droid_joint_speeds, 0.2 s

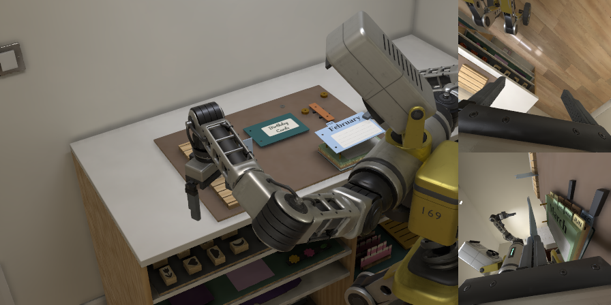R joints 98 101 -122 101 -9 82 -26, 294 -323 93, 8 99 -9, 3 -10 -99, 1. L joints 2 119 21 110 126 -98 28, 322 360 245, 0 0 -100, 0 100 0, 110. Torso joints 314. Base. Camera -407 1191 1172, 51 -63 -59, -80 -60 -5

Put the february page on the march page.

[-0.12, 0.01, -0.08, -0.21, 0.01, 0.20, 0.02, 1.00, 0.00, 0.00, 0.00, 0.00, 0.00, 0.00, 0.00, 0.00, 0.000, 0.000, 0.000, 0.00]
